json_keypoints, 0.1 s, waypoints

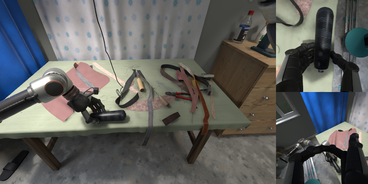R 497 10 527, 43 81 -40, 84 -52 -15, 0, tips 0 -7 128, 23 84 143, 0 4 131, -23 89 140. L 564 80 31, -6 -47 -88, -99 13 0, 39, tips 0 29 144, 23 -26 146, 0 -28 147, -23 -25 146. Base. Head -12 38. Camera 135 -18 485, 77 -16 -62, -21 -98 0
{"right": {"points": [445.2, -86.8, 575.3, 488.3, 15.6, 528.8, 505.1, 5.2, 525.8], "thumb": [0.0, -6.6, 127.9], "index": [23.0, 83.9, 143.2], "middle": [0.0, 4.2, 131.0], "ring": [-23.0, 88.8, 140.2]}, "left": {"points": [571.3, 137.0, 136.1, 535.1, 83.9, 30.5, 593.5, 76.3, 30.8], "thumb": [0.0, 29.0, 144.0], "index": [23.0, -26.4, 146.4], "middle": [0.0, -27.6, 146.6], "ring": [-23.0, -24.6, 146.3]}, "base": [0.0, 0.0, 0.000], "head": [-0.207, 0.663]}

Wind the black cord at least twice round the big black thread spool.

{"right": {"points": [451.3, -91.4, 607.8, 489.3, 14.4, 564.5, 506.7, 4.9, 561.4], "thumb": [0.0, 10.0, 115.7], "index": [23.0, 88.1, 140.5], "middle": [0.0, -23.4, 106.4], "ring": [-23.0, 89.3, 140.0]}, "left": {"points": [571.3, 137.5, 136.1, 542.0, 82.8, 31.1, 585.7, 77.1, 31.1], "thumb": [0.0, -1.3, 131.7], "index": [23.0, -9.3, 141.3], "middle": [0.0, -11.0, 141.9], "ring": [-23.0, -8.4, 141.4]}, "base": [0.0, 0.0, 0.001]}
